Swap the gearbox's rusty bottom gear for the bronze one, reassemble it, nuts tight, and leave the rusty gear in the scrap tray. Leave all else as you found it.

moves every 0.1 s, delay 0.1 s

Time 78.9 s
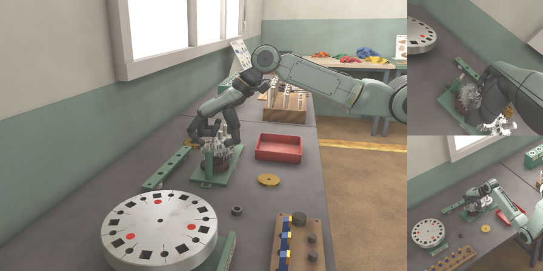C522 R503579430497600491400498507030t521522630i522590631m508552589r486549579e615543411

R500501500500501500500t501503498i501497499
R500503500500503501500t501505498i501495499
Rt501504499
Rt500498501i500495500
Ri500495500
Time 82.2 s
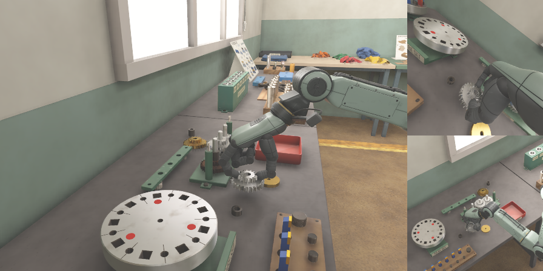C522 R522590402495600492401496510022t522527630i523584631m508553576r486551568e640546402

R500507500
hold
hold
hold
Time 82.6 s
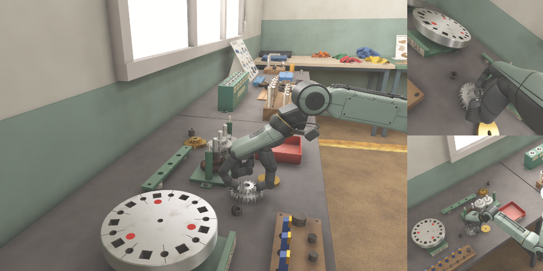C522 R522596402495600492401495510022t522527630i523584631m508553576r486551568e641546402

hold
R500500500t501511496i501490496
R500501500t501500500i500499500
Rt500499500i500501500
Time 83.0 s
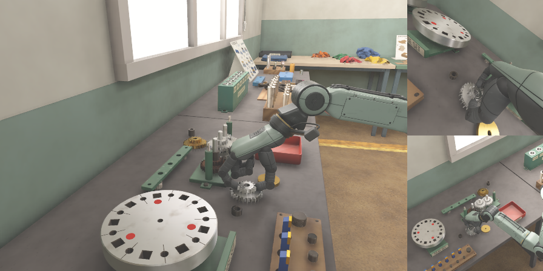C522 R521596402495600492401495510023t522527630i523584631m508553576r486551568e641546402

Rt500499500
Rt499499500i500501500
Rt500498500
R501496500t499495501i500505499m500500501r500500501
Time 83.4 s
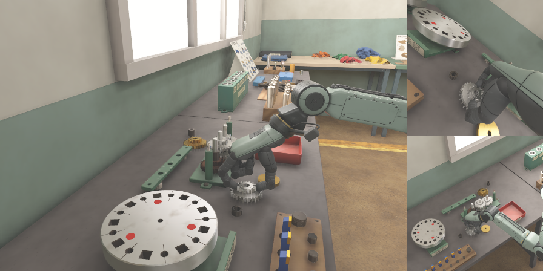C522 R521596402495600492401495510025t522525630i523586632m508553576r486551568e641546402

R501489500t499494502i499506500m500499506r500498505
R500476501t500498500m500498509r500499506
R499465502i499501500m500499509r500499507
R496460509500500499500m500500507r500499506
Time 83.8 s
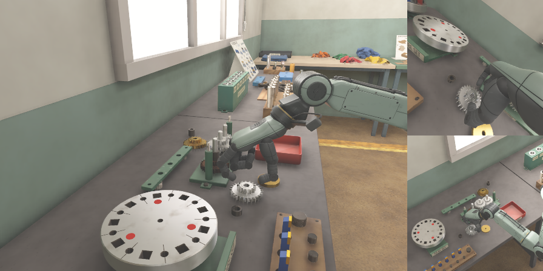C522 R522588402494600492401495510032t521521631i522592632m508552583r486550573e640546402

R493461517t500501499r500499505
R489468528m500501503
R487476537r500500502
R485480543500500499500
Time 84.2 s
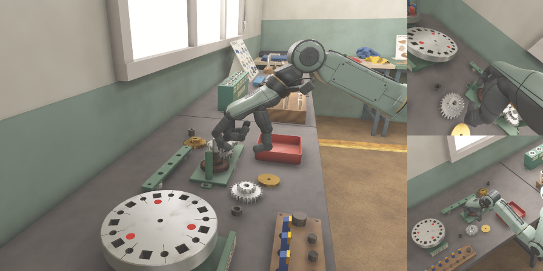C522 R518573411495600492401496510031t522522630i522591631m508552589r486549579e633546403

R484482547500500499500
R483484547500499499500
R484488545
R486501540
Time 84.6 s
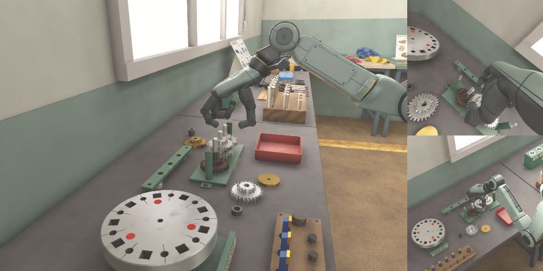C522 R511565432496600491400497509031t521522630i522591631m508553589r486549580e620544410

R489517533
R493531519
R498537506
R500532500
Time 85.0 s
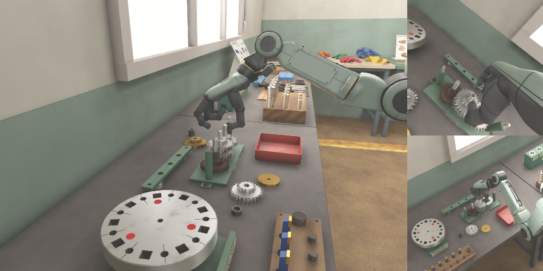C522 R507574444497600491400498509031t521522630i522591631m508553589r486549580e614542415

R501522499
R501511499
hold
hold
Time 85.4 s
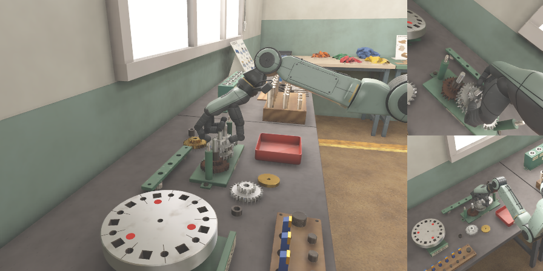C522 R507582444497600492400497509031t521522630i522591631m508553589r486549580e616543414

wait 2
R500502500t500503499i500496499
R500503500500501500500t501505499i501494499
R500502500
Ri501495500
